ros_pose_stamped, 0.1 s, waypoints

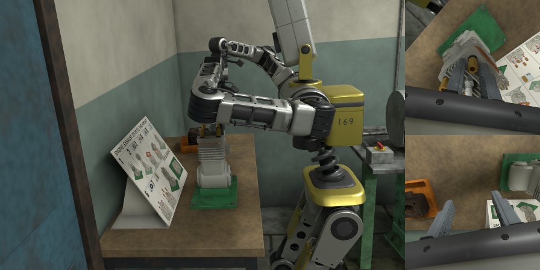R 327 -292 311, 0 0 -100, -21 98 0, 60. L 330 -8 265, 0 0 -100, 81 59 0, 23. Base. Camera 234 1195 616, 12 -95 -30, -99 -10 -8
right_pose: {position: {x: 0.3275, y: -0.2918, z: 0.3109}, orientation: {x: 0.104, y: -0.995, z: -0.002, w: 0.002}}
right_gripper: {position: 0.0603}
left_pose: {position: {x: 0.3303, y: -0.0083, z: 0.2646}, orientation: {x: -0.455, y: -0.891, z: 0.001, w: 0.001}}
left_gripper: {position: 0.0231}
base: {forward: 0.0000, left: 0.0000, turn_left: 0.000}

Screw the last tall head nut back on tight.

right_pose: {position: {x: 0.3275, y: -0.2917, z: 0.3109}, orientation: {x: 0.108, y: -0.994, z: -0.004, w: -0.003}}
left_pose: {position: {x: 0.3304, y: -0.0080, z: 0.2647}, orientation: {x: -0.453, y: -0.891, z: 0.001, w: 0.000}}
base: {forward: 0.0005, left: 0.0001, turn_left: 0.000}
